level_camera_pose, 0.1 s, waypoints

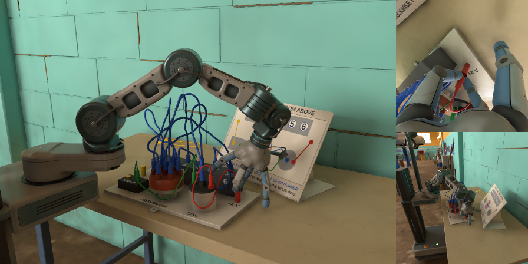R 113 477 1088, -35 92 20, -47 1 -88, 6, tips 0 -12 155, 98 0 156, 0 13 157, -98 0 156. Base. Camera 529, -1 27 96, 100 2 0
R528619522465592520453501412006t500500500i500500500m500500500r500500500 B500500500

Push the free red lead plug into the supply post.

R529620522465592520452501412000t500520488m500467476r501500499
